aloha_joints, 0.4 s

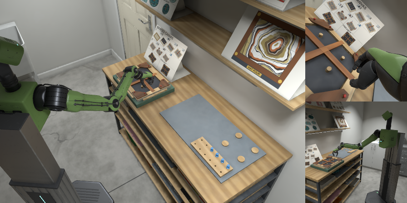R joints 36 30 62 -65 28, 630 -498 118, 1 -13 -99, 76 -64 9, 28, tips 15 25 124, 23 68 126, 6 68 125, -10 40 66. Torso joints 818. Base. Camera -737 -748 1294, 71 12 -70, 11 -99 -6
[0.624, 0.516, 1.080, -1.133, 0.490, 0.29, 0.015, 0.025, 0.124, 0.023, 0.068, 0.126, 0.006, 0.068, 0.125, -0.010, 0.040, 0.066, 0.818, 0.000, 0.000, 0.000]

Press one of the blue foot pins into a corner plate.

[0.622, 0.517, 1.082, -1.134, 0.490, 0.29, 0.015, 0.025, 0.125, 0.023, 0.068, 0.126, 0.006, 0.068, 0.126, -0.010, 0.040, 0.067, 0.818, 0.000, 0.000, -0.233]
